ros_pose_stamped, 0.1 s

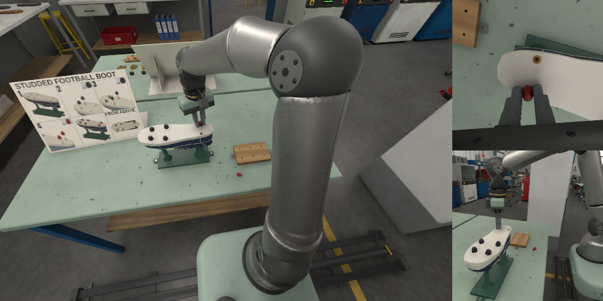R 496 159 180, 0 0 -100, -35 94 0, 15. Camera 6 138 631, 60 -10 -79, -16 -99 0
pose: {position: {x: 0.4960, y: 0.1588, z: 0.1797}, orientation: {x: 0.177, y: -0.984, z: 0.000, w: 0.001}}
gripper: {position: 0.0145}

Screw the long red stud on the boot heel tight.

pose: {position: {x: 0.4957, y: 0.1588, z: 0.1797}, orientation: {x: 0.160, y: -0.987, z: 0.000, w: 0.001}}
gripper: {position: 0.0000}
